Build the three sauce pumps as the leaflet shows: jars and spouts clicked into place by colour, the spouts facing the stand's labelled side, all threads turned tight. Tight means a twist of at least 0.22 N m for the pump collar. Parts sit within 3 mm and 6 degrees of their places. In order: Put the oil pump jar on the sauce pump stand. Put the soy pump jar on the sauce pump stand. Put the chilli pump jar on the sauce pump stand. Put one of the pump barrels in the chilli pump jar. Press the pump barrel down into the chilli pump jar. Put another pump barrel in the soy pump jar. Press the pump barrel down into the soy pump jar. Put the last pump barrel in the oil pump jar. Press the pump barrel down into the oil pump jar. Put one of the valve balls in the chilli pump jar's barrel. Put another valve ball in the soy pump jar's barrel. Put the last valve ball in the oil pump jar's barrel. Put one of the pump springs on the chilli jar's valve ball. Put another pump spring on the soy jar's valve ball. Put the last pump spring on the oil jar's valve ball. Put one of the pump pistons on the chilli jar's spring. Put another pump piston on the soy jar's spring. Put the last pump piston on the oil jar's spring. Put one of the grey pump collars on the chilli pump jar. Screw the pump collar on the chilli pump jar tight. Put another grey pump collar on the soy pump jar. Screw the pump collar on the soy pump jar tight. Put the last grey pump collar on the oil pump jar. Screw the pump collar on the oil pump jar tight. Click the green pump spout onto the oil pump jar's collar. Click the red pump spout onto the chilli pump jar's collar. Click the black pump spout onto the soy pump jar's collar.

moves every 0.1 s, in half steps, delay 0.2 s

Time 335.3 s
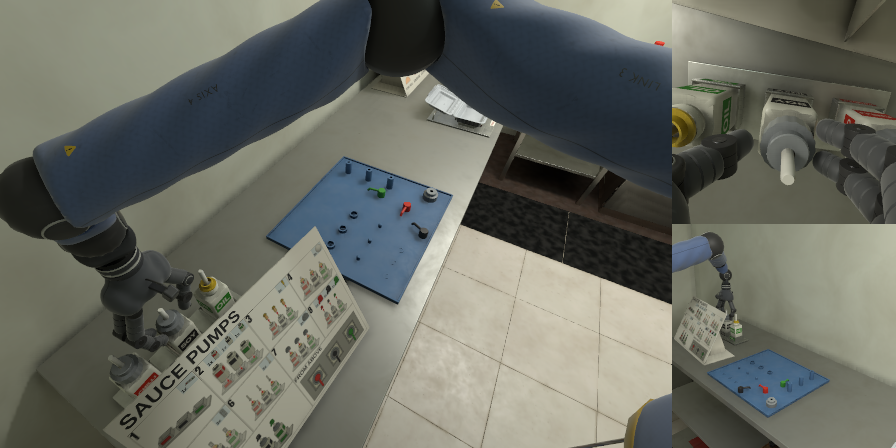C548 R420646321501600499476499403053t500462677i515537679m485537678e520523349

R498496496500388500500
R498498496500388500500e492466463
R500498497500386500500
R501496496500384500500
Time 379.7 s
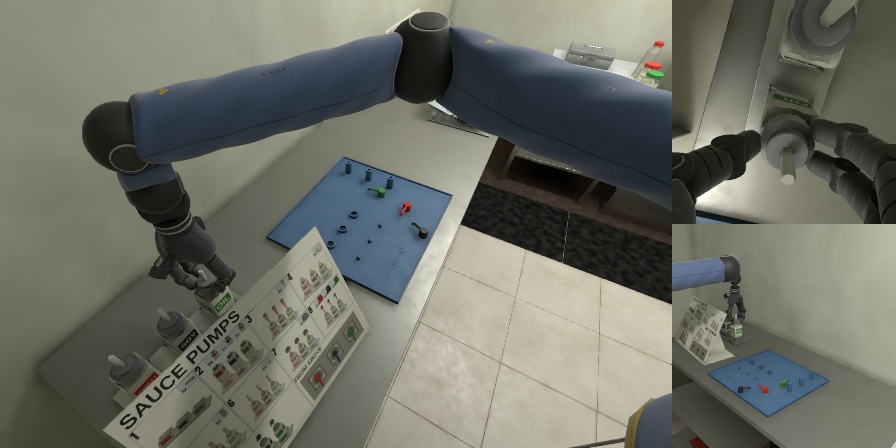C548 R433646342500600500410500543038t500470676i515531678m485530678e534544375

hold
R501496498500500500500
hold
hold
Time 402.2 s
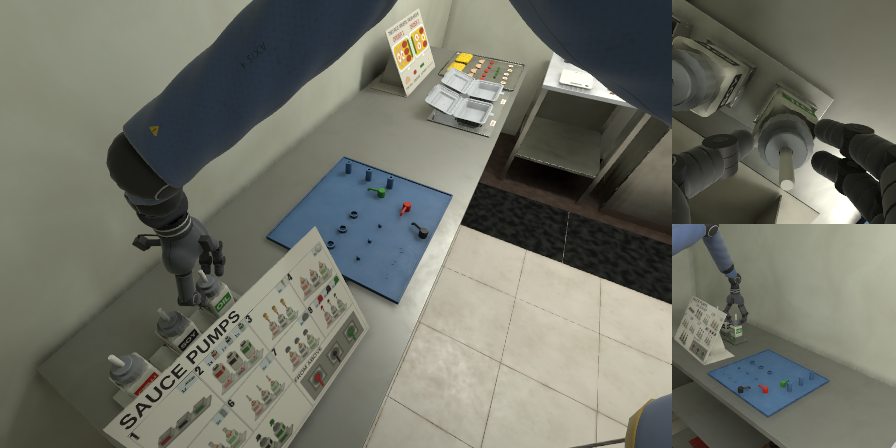C548 R432647342500600500501500600046t500465676i515533678m485534678e529500349

Rt500499500i500496500m500496500
Rt500501500i500499500m500500501
Rt500505499i500497499m500497499
Rt500511497i500494498m500494498
Rt500513497i500491498m500492498
Rt500511497
R500496497500518500500t500511497i500491498m500492498e497524515
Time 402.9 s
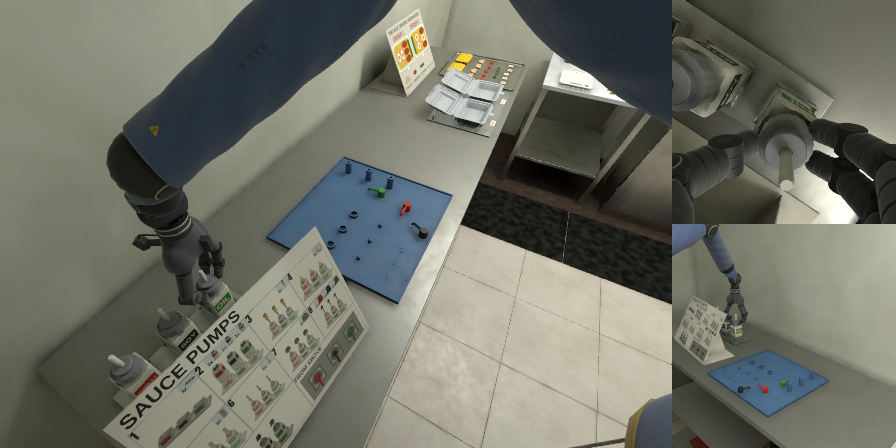C548 R432647342500600500501500600038t500469676i515530678m485529678e529500349

R500496497500542500500t500511497m500491498
R498498499500572500500
R498496499502596501500
R498496499502608501500
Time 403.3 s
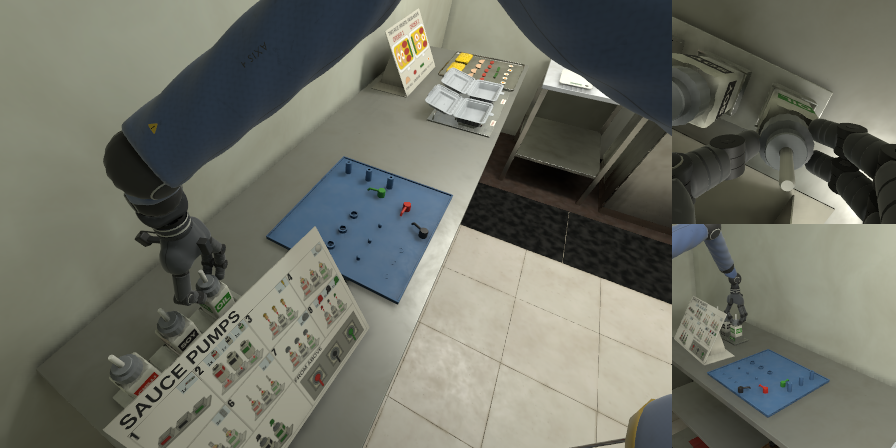C548 R432647342500600499529501596038t500469676i515530678m485529678e530504353

R498498499502612501500
R498496499500612500500
R499496502500612500500
R499496502502612501500
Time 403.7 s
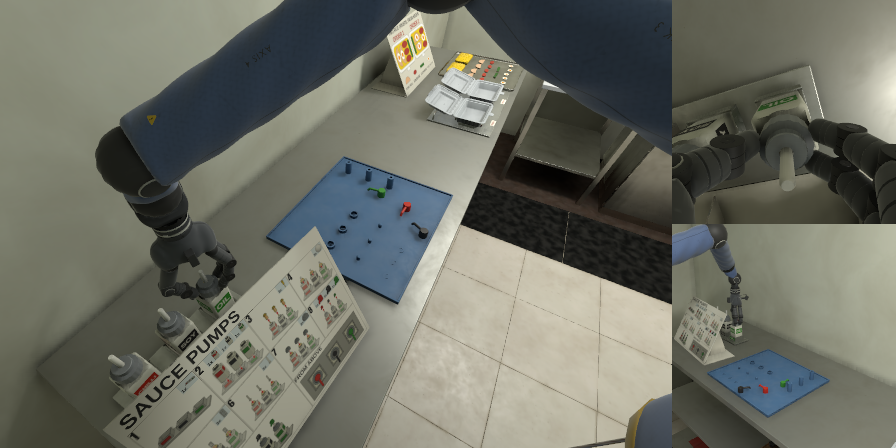C548 R431647342500600499589500546038t500469676i515530678m485529678e531513361

R499496502502614501500
R502496501500612500500
R502496501500608500500e498542513
R502494501503606500500
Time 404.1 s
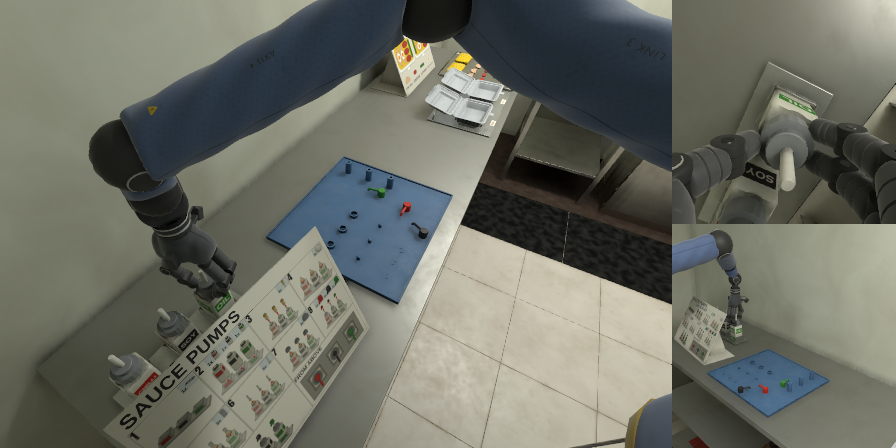C548 R431648342500600499595500468038t500469676i515530678m485530678e532523367

R502494501503606500500
R503494500502608501500
R504494501502608501500
R504494501502606501500e497534505
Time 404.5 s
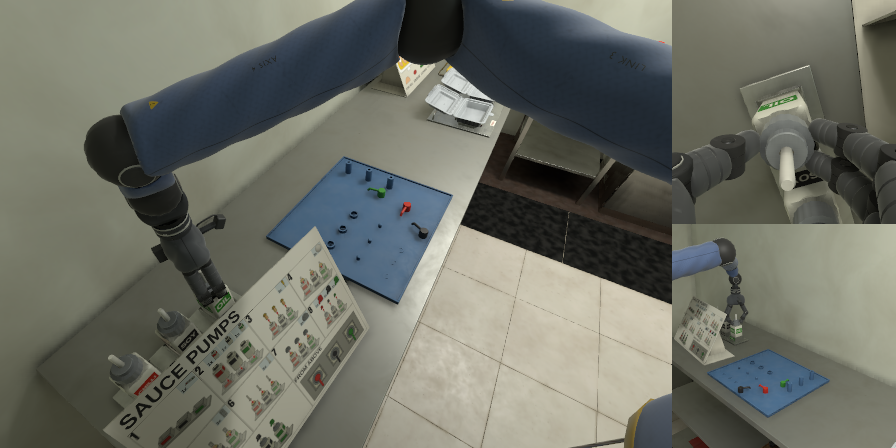C548 R431648343500600500546500411038t500469676i515530678m485530678e533531371

R504494501500604500500
R504494498500602500500
R504494498502602501500
R504494498503602500500
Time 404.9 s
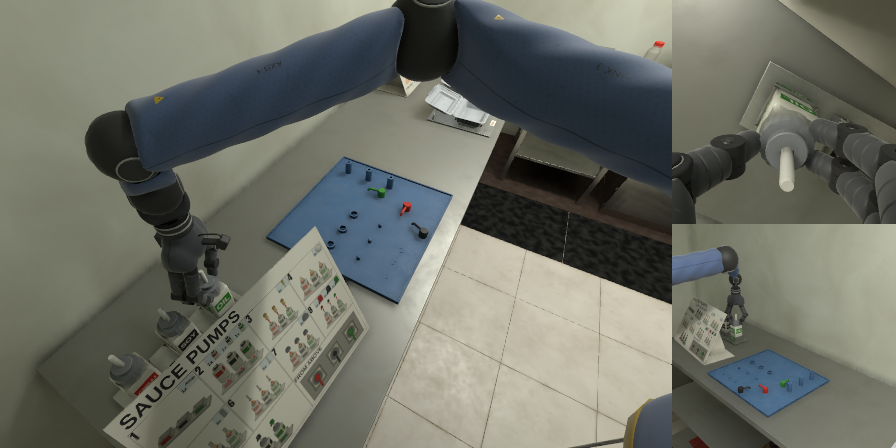C548 R432648343500600499472499404038t500470676i515531678m485530678e534538373

R505494496501602498500e496530499
R503494495500604500500
R500496500502602501500m500488497
R500498500502600501500e493526495
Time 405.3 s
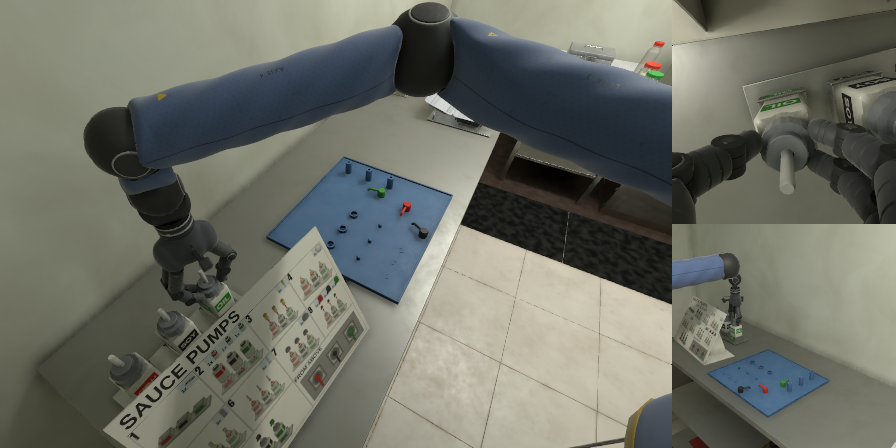C548 R433647342500600500415500447038t500470676i515529678m485532678e534543375

R500498500502600501500e493512493
R501498498500600500500e493506493
R501498496500594500500e493502493
R501498498500578500500e495488494
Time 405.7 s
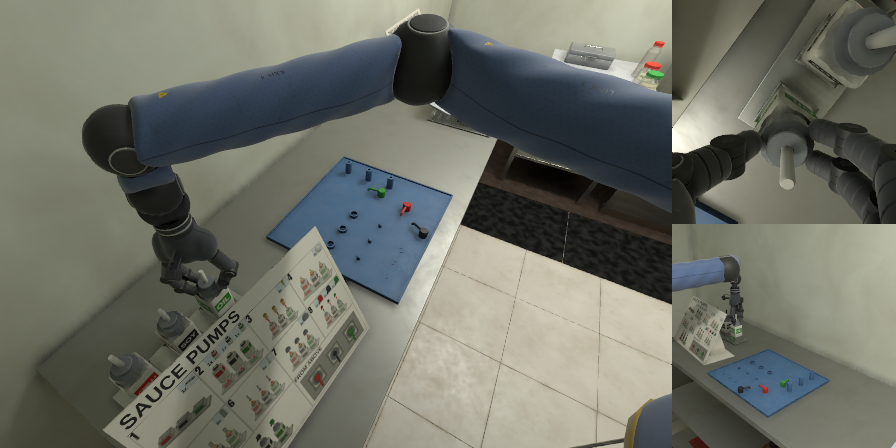C548 R432647342500600500401500515038t500470676i515529678m485531678e534546374

R502500497502556501500e496478492
R503500500502530501500
R504500498500512500500
hold
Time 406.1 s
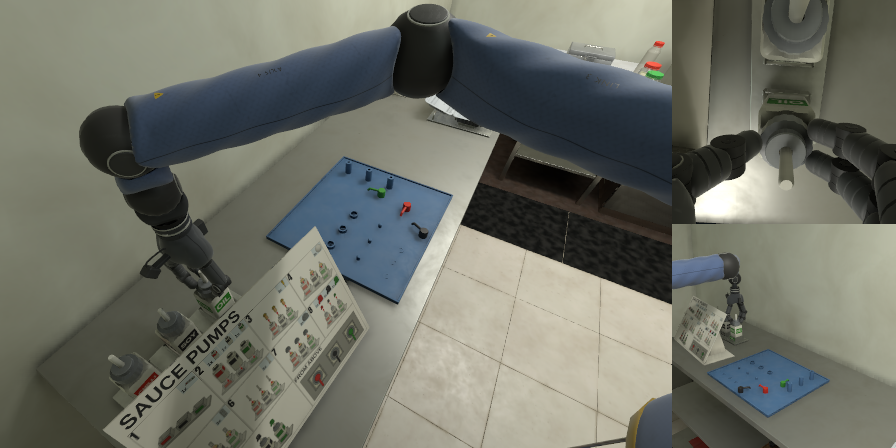C548 R432647342500600500415500553037t500470676i515529678m485530678e534542374

hold
R502500497500516500500e494488491
R502500497500532500500e493482490
R502500497502536501500e492476487
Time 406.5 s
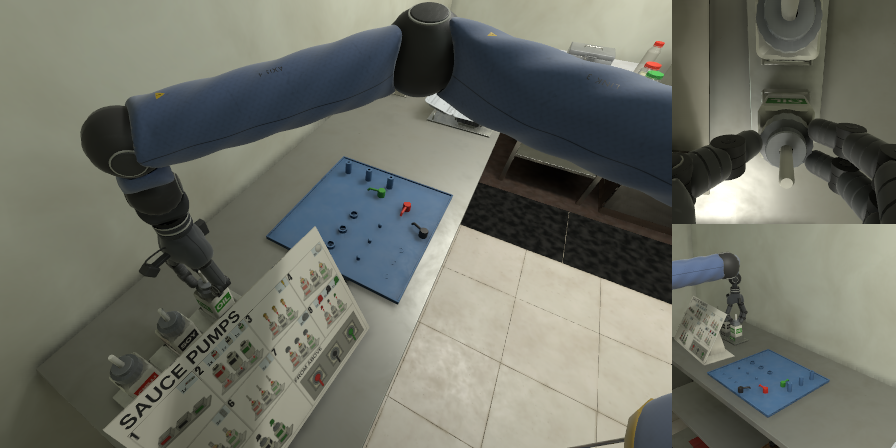C548 R432647342500600500418500557037t500470676i515529678m485530678e534541374

R501500496500534500500e492478487
R502500497500522500500
R503500500500510500500
hold
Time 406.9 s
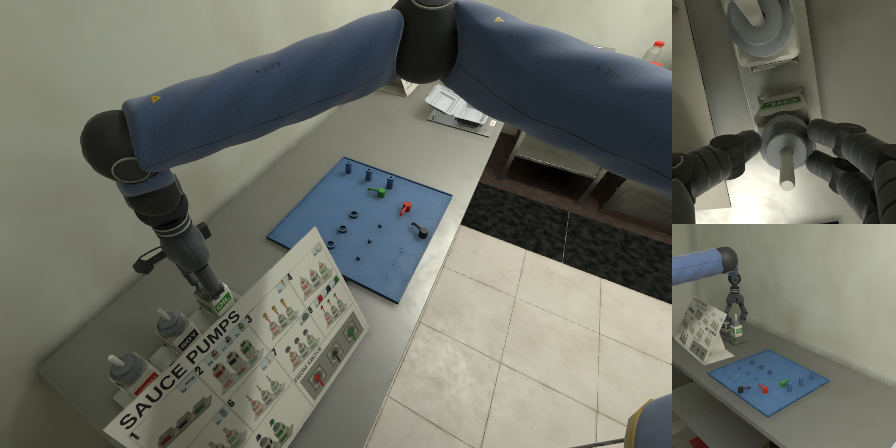C548 R432647342500600500432500573037t500469676i515528677m485530678e533536372

hold
Rt500508498i500496499m500492498
Rt500503499i500498499m500497499
Rt500499500i500501500m500501500e493492490
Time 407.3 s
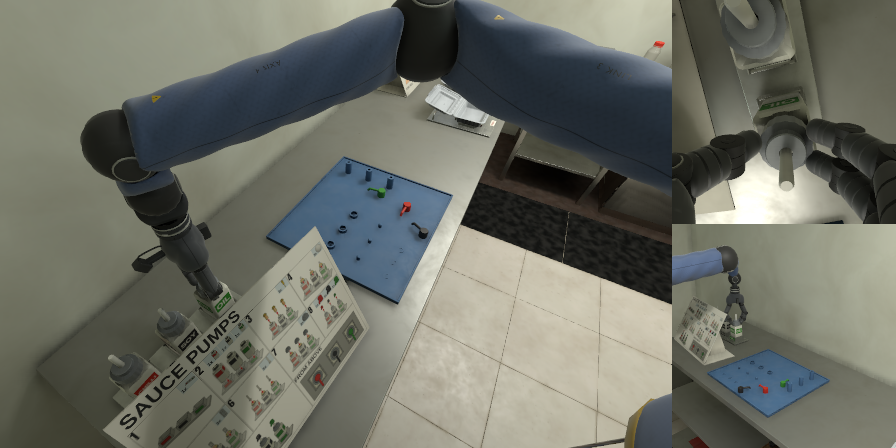C548 R432647342500600500432500573037t500469676i515528677m485530678e533536372

Rt500498500i500502500m500502500
Rt500497500i500503500m500503500
Rt500496500i500503500m500505500
Rt500495500i500506500m500505500
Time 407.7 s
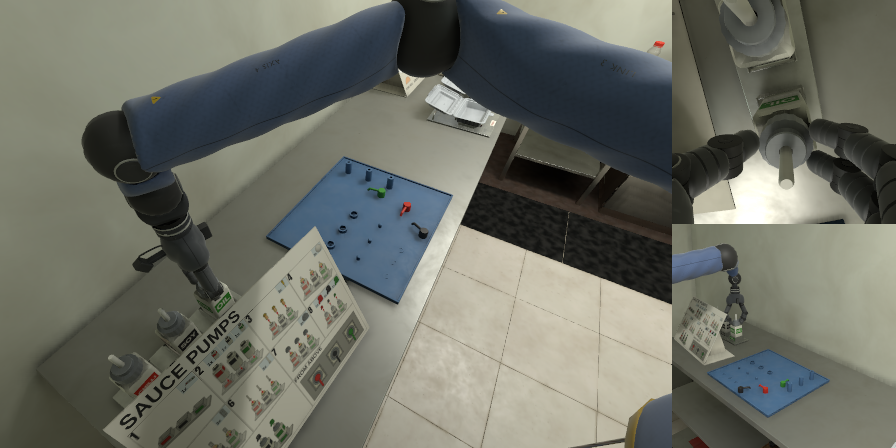C548 R432647342500600500433500574043t500466676i515532678m485532678e533534372

Rm500503500
hold
Ri500501500
R502496497500496500500
